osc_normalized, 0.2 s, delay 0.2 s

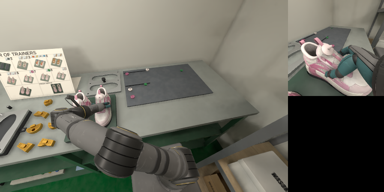R 427 302 901, 69 0 -73, 0 -100 -1, 59, tips 14 6 105, 17 76 107, 3 79 105. Base. Head -12 48. Camera 17 144 1390, 65 -14 -74, -21 -98 0

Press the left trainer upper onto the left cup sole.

[-0.001, 0.000, 0.009, 0.000, 0.000, 0.000, -0.09, 0.000, 0.000, 0.000, 0.000, 0.000, 0.000, 0.000, 0.000, 0.000, 0.000, 0.000, 0.000, 0.000, 0.000]
